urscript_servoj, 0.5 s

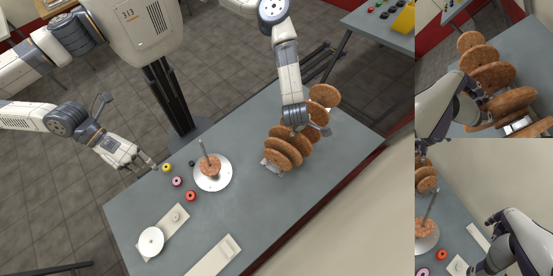R joints 97 84 -103 131 -116 44 -147, 468 -275 1125, 13 6 -99, 90 41 14, 60, tips 15 -5 124, 15 98 125, 6 43 74, -10 41 66, -21 39 59. L joints 81 19 -117 51 -99 84 -39, 641 267 913, 3 -12 -99, 22 -97 12, 8, tips 13 -23 127, 20 -45 118, 5 -46 116, -10 -38 59, -21 -38 54. Torso joints 831. Base. Camera 797 -174 1634, -45 17 -87, 59 80 -15
servoj([1.6936, 1.4743, -1.8022, 2.2906, -2.0327, 0.7737, -2.5623]) # right
rq_move(95) # right
set_thumb([0.015, -0.005, 0.124]) # right
set_index([0.015, 0.098, 0.125]) # right
set_middle([0.006, 0.043, 0.074]) # right
set_ring([-0.010, 0.041, 0.066]) # right
set_little([-0.021, 0.039, 0.059]) # right
servoj([1.4057, 0.3232, -2.0378, 0.8873, -1.7238, 1.4611, -0.6882]) # left
rq_move(234) # left
set_thumb([0.013, -0.023, 0.127]) # left
set_index([0.020, -0.045, 0.118]) # left
set_middle([0.005, -0.046, 0.116]) # left
set_ring([-0.010, -0.038, 0.059]) # left
set_little([-0.021, -0.038, 0.054]) # left
set_torso([0.831])
set_base([0.000, 0.000, 0.0000])

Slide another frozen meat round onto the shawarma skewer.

servoj([1.6934, 1.4805, -1.8025, 2.2950, -2.0336, 0.7718, -2.5639]) # right
set_thumb([0.015, -0.004, 0.124]) # right
set_index([0.015, 0.099, 0.125]) # right
set_ring([-0.010, 0.040, 0.066]) # right
set_little([-0.021, 0.040, 0.059]) # right
servoj([1.4924, 0.3753, -2.0311, 1.0034, -1.7030, 1.5153, -0.6616]) # left
rq_move(255) # left
set_thumb([0.009, -0.065, 0.113]) # left
set_index([0.019, -0.030, 0.108]) # left
set_middle([0.006, -0.031, 0.104]) # left
set_little([-0.021, -0.038, 0.055]) # left
